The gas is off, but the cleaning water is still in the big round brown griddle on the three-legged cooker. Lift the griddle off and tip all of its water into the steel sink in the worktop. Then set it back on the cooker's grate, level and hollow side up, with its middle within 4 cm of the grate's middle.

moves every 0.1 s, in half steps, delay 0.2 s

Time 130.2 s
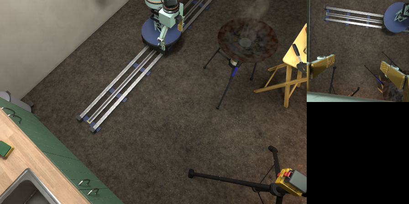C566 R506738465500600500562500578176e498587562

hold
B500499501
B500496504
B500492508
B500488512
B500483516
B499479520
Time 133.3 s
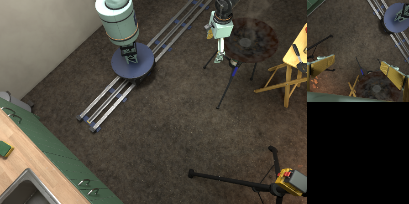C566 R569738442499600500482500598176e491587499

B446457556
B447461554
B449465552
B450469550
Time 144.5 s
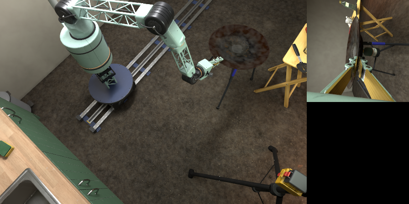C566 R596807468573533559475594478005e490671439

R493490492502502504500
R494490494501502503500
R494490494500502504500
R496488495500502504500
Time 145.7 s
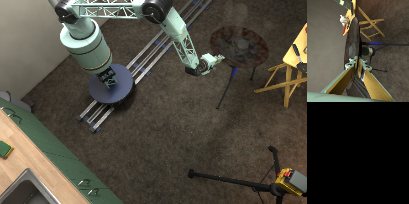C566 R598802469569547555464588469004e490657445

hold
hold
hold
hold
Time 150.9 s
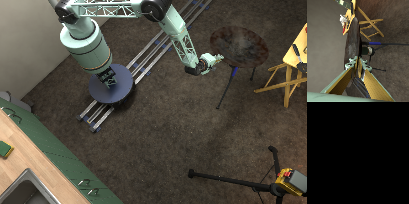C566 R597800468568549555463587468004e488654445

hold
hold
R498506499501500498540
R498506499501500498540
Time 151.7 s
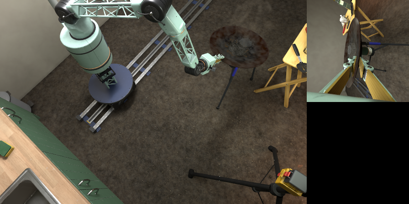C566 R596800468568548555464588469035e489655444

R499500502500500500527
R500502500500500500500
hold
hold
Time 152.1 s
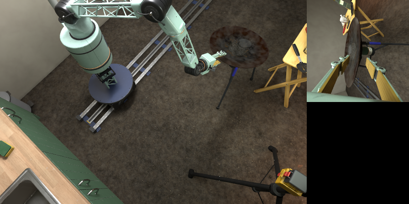C566 R596801468568548555464588469076e489655444

R498504499504500498500
R498508496509500492500
R501514498515500486500
R507512504521500475500
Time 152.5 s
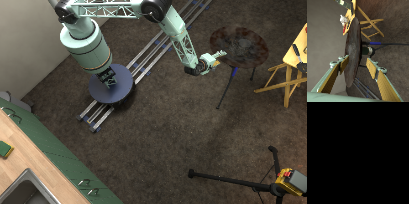C566 R596801468569546556464589470076e489658443

R510512510524500470500
R514514512528500468500
R515512513525502468500
R517514514521502475500
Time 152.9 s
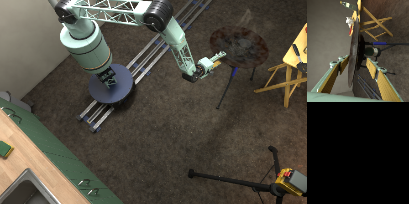C566 R598804469574528561478596482076e491675439

R521508519514502483500
R530508524
R541506533
R549508542
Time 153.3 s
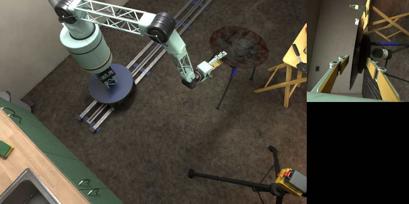C566 R602806472577510563492599494076e494690440

R556508546501502498500
R559506550
R556506546
R548504541
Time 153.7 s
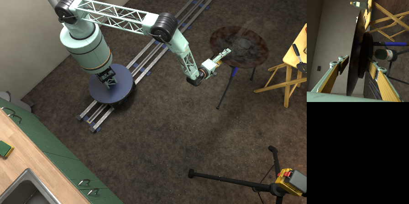C566 R612807481577508564493600495076e497696449

R538502531
R526502522
R519502515499502502496
R509504508
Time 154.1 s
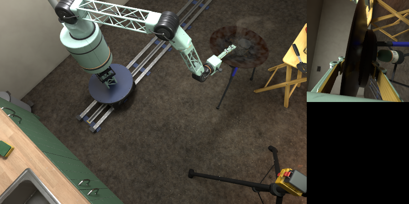C566 R621808488577508564494600495076e500699455

R503508502496502502477
R502514501495502504500
R502516501495502504476
R502512501495500504500
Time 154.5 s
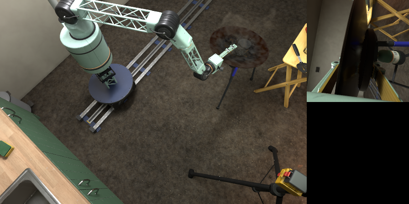C566 R623810490577511563492599493059e500699456

R500508500495500504460
R501500498498500503460
hold
hold
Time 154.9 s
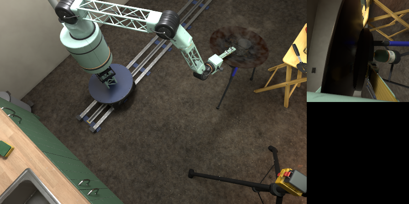C566 R623814490577514562489599491032e500700457

hold
hold
hold
hold
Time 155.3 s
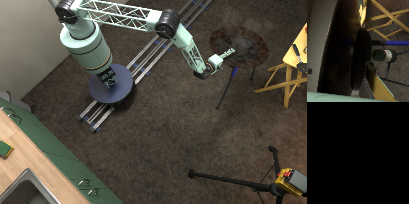C566 R623815490576518562486598489024e500697457

hold
hold
hold
R502484501
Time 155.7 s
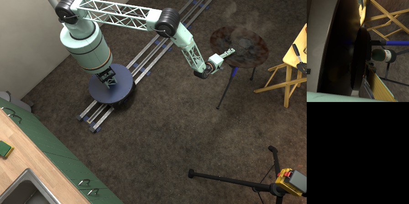C566 R623814490576520562484598488023e501696457

hold
hold
hold
hold
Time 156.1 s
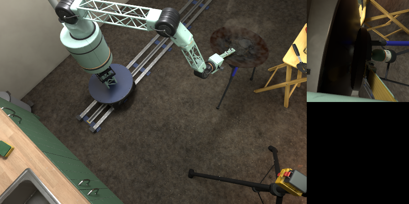C566 R623814490576520562484598488024e501696457

hold
hold
hold
hold
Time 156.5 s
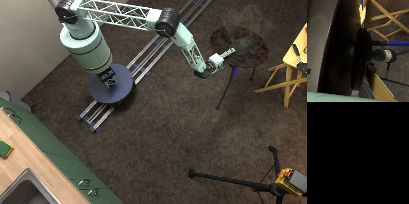C566 R623814490576519562485598488025e501696457

hold
hold
hold
hold
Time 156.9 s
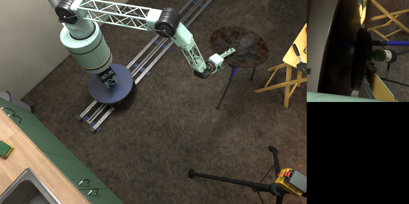C566 R623814490576519562485598488026e501696457

hold
hold
hold
hold
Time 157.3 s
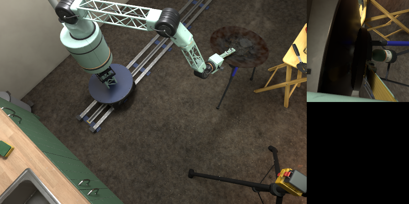C566 R623814490576519562485598488026e501696457

hold
R498486499
R498486499509500489500
R498482499511500485500
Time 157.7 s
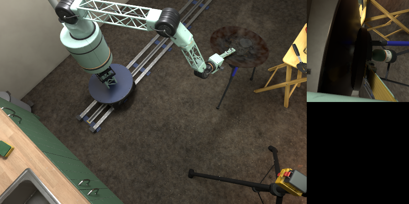C566 R623814490576519562485598488026e501696457

R497480498514500480500
R497478498515500479500
R495476497519500476500
R495474497519498476500
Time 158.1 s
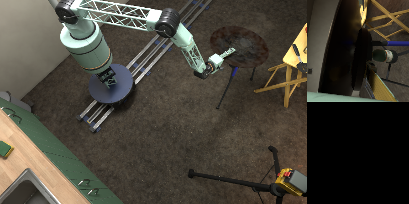C566 R623813490577516562488599490031e500699457

R493474496520498474500
R492472498519500472500
R495468497519500472500
R498466499521500473500
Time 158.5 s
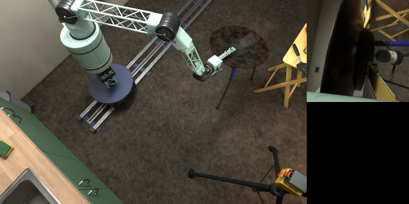C566 R622812489577507563495600496040e500705455

R502456501521498473500
R502460501523500469500
R503464502521500473500
R502476504523500472500
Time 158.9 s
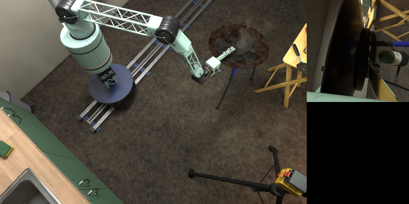C566 R621810489578499563502600500044e500708455

hold
R501480503
R502476501515502479500
R503476502
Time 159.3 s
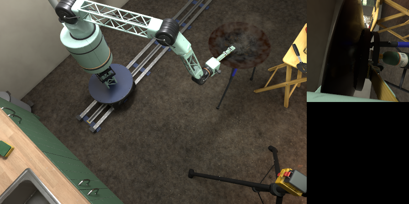C566 R621809489577492563507600504044e500713455

hold
R506476506517492482500
hold
hold
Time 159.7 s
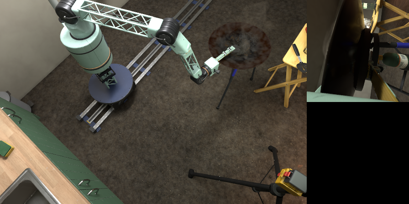C566 R621809489577492563507600505046e499714455

R502476504
hold
hold
hold
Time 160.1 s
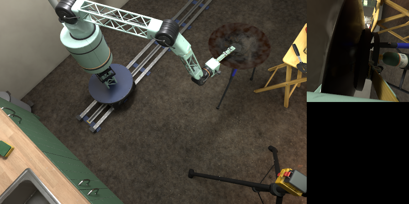C566 R621809488579492561508600504049e500712456

hold
hold
hold
hold
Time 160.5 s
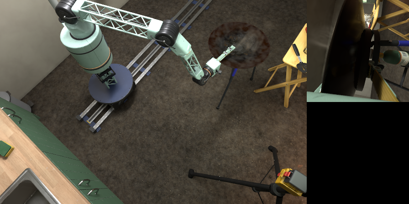C566 R621809488575492566507600505052e499714454

hold
hold
hold
hold
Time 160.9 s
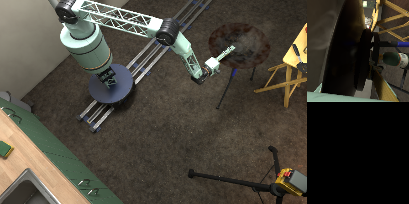C566 R621809489578492563507600505054e499713455

hold
hold
R505478507516496484500
R505478503514494483500
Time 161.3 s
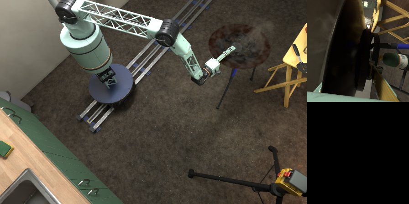C566 R621809488579492561508600503056e500712456

R503480499511498485500
R503484499508504486500
R503484502507508488500
R502484508508500493500
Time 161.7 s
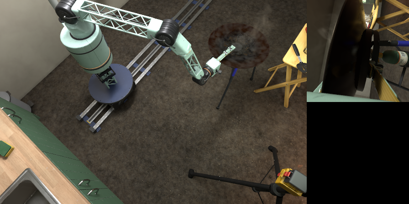C566 R621809488576495565504600502058e499710454

R505488512512488495500
R507502504497490505500
R504492498494500503500
R497488501496504500500
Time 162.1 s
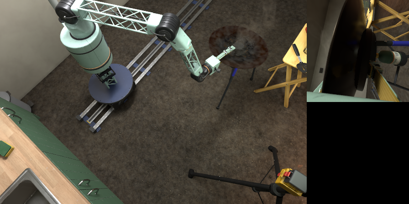C566 R621810489576505564496600497054e500702455

R496492500500504496500
R496498500502502497500
R494498499502502497500
R496492500501502498500
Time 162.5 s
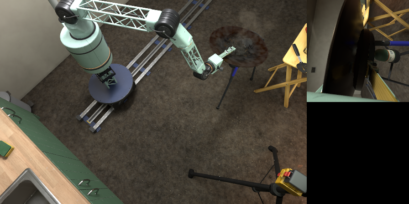C566 R622811489576515563488599491037e500696455

hold
hold
R497488498
hold
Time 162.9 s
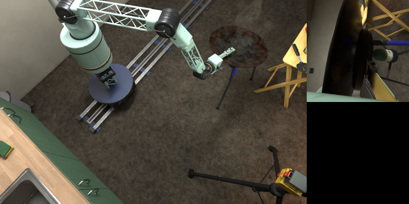C566 R621812489576517562486599490033e500696456

hold
hold
hold
hold
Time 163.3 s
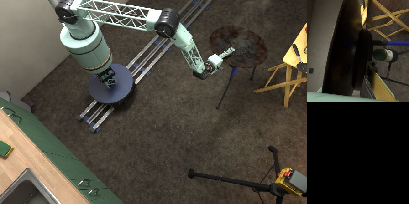C566 R621812489576517562486599490032e500696456

hold
hold
hold
hold
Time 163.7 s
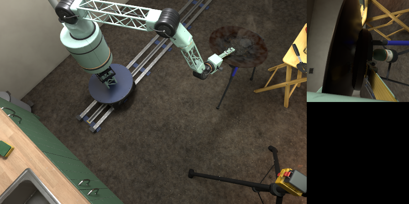C566 R621812489576517562486599490032e500696456

hold
hold
hold
hold
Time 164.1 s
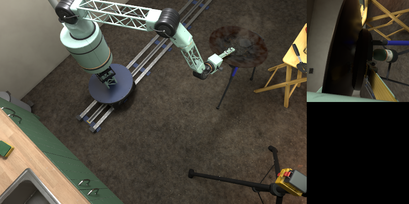C566 R621812489576517562486599490032e500696456

hold
hold
hold
hold
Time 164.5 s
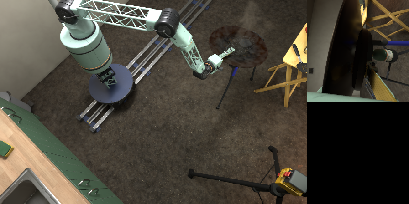C566 R621812489576517562486599490032e500696456

hold
hold
hold
hold
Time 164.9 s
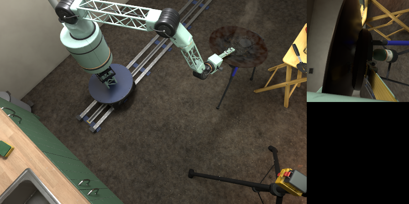C566 R621812489576517562486599490032e500696456

hold
R500498500503500495517
R502496501
R502492501502502497500
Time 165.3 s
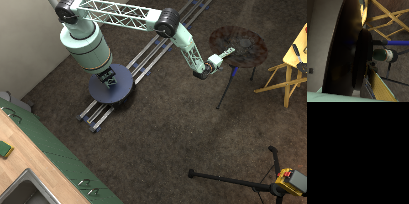C566 R621812489576517562486598489032e500696456

R502490504
R503506506
R507506508
R506506510
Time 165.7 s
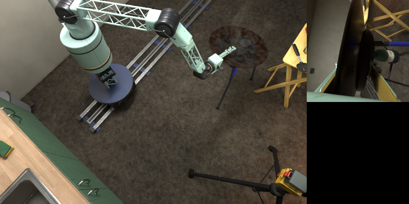C566 R622811489577515562488599491051e500697456

R504508509497500501489
R501508505498500499500
R501508505500500500500
hold
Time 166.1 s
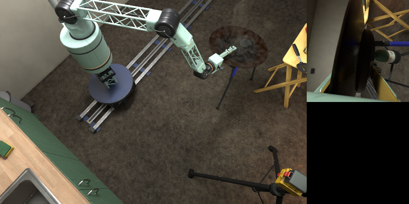C566 R623811490577515562488599491051e501697457

R501506505500500500460
R500504504500500500460
R501498505498500499461
hold
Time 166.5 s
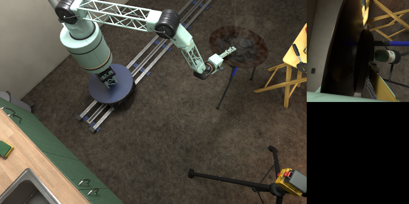C566 R623813490577515562488599492033e500699457

hold
hold
hold
hold
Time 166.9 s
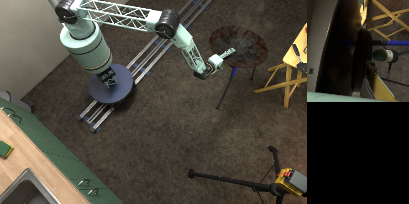C566 R623814490576517562486599490028e500698457

hold
hold
hold
hold
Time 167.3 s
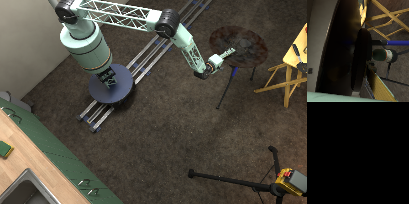C566 R623814490576518563486598489026e500697457

hold
hold
R504484505506502490500
R503480502507502488500
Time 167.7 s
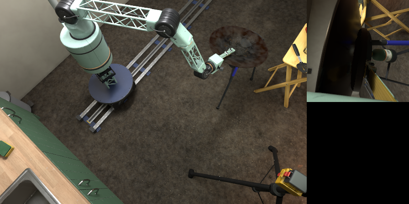C566 R623814490576519562485598489025e500697457

R500474500509502484500
R497466498513500482500
R498456496515500479500
R496452495517500475500
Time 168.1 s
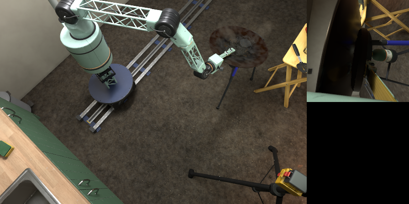C566 R623813490576517562486598489029e500697457

R495446493520500474500
R494436490522500471500
R497430489524498467500
R496422486524500467500
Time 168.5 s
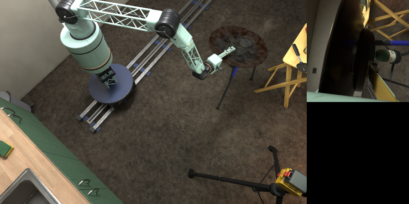C566 R621809489578510562492599494042e500696455

R494424478525502468500
R490422469523506469500
R485432454522508471500
R480434440522510471500
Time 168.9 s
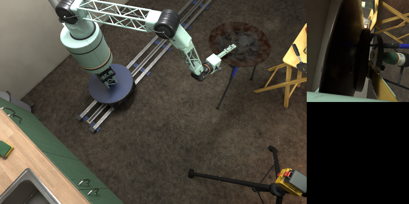C566 R619797484580498560502600501044e499694452

R473432422521512473500
R467432409517514475500
R457430394514518476500
R451428381514518476500
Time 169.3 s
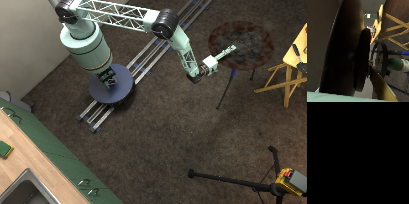C566 R613789471586491551508600503046e496686446

R442426369513518473500
R435424361512520472500
R424424352507528472500
R416424350506536473500
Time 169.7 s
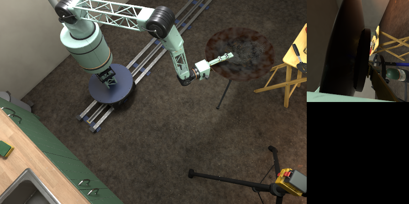C566 R600779447593490535510599503047e487674432

R409424355508532474500
R410426360507524472500
R406428355504526470500
R396444356498532471500
